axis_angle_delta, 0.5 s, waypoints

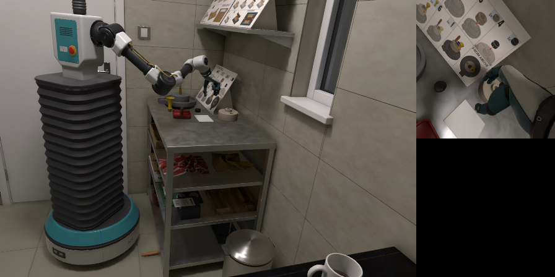R 485 -528 983, 0 1 -100, 88 -47 0, 62, tips 15 8 124, 24 85 125, 7 85 125, -10 41 65, -21 39 60. Base. Camera -1176 -1222 1390, 86 35 -36, 41 -91 8

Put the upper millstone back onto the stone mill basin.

position: 2.5 -11.5 -4.7; rotation: -0.15 -0.65 -0.75 0.1; gripper: 6.2; thumb: 0.0 0.0 0.0; index: 0.0 0.0 0.0; middle: 0.0 0.0 0.0; ring: 0.0 0.0 0.0; little: 0.0 0.0 -0.1
base: 0.0 0.0 0.0
